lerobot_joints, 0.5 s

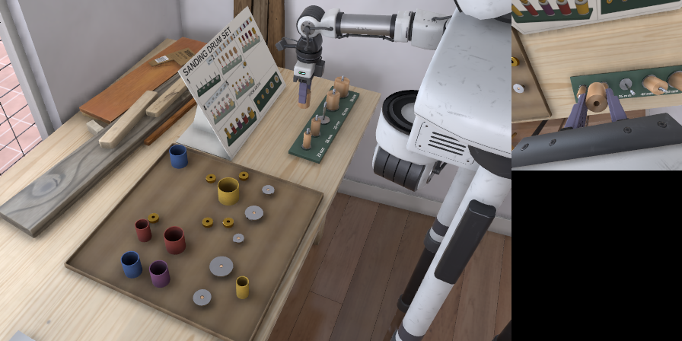R joints 98 103 -95 107 -79 82 -1, 581 -343 159, 0 0 -100, 14 -99 0, 33. Torso joints 618. Base. Camera 195 713 952, 32 -63 -70, -89 -46 1
{"j1.pos": 98.5, "j2.pos": 102.9, "j3.pos": -94.6, "j4.pos": 106.8, "j5.pos": -78.8, "j6.pos": 82.2, "j7.pos": -1.0, "grip.pos": 30, "t1.pos": 618.4, "forward.pos": 0.0, "left.pos": 0.0, "turn_left.pos": 0.0}

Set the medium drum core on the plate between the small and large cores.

{"j1.pos": 102.7, "j2.pos": 100.0, "j3.pos": -97.5, "j4.pos": 97.1, "j5.pos": -81.1, "j6.pos": 81.6, "j7.pos": -14.8, "grip.pos": 22, "t1.pos": 618.5, "forward.pos": 0.0, "left.pos": 0.0, "turn_left.pos": 0.0}
